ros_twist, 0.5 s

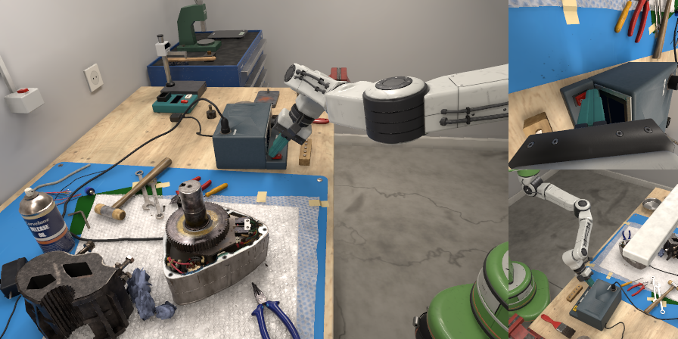R 586 -620 955, 43 -38 -82, 62 -54 57, 0. Camera 1088 81 1487, -43 -70 -57, -82 56 -7

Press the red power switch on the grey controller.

twist: {linear: {x: -0.065, y: 0.054, z: 0.157}, angular: {x: 0.01, y: 0.00, z: -0.01}}
gripper: {position: 0.045}
